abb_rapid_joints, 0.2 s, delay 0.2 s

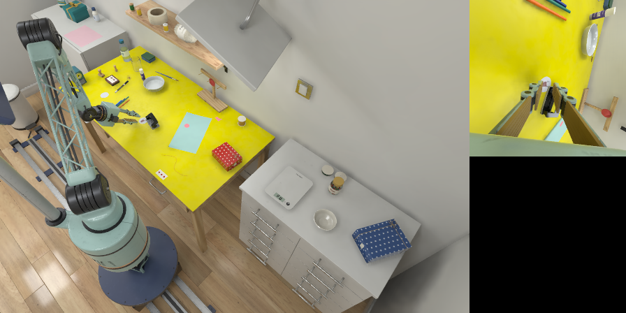R joints -28 47 132 64 -45 88, 723 130 55, 59 -40 -70, 58 -40 71, 30. Torso joints 76. Base. Camera -473 -660 1445, 58 7 -81, 14 -99 1
MoveAbsJ [-28.3,47.2,131.5,64.1,-44.8,88.4], vmax, fine, tool0;
g_MoveTo 29.5;
Set_torso [75.7];
Set_base [0.0,0.0,0.0];

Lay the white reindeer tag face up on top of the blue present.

MoveAbsJ [-24.2,48.6,127.2,62.5,-43.1,84.8], vmax, fine, tool0;
Set_base [-0.1,0.2,0.0];
